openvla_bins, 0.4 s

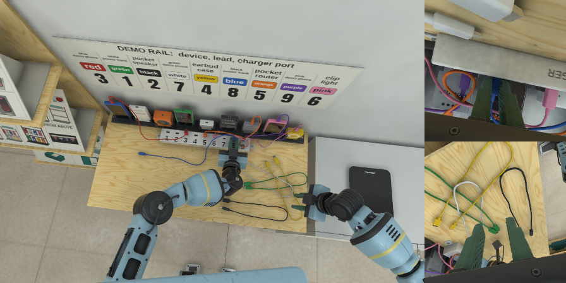R 302 214 975, -41 16 90, -29 91 -29, 30. L 89 -2 1127, 11 -76 65, -99 -11 3, 11. Base. Camera 1123, 0 -30 -95

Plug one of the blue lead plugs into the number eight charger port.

128 128 128 128 128 128 70 128 127 127 129 128 127 0 128 128 128
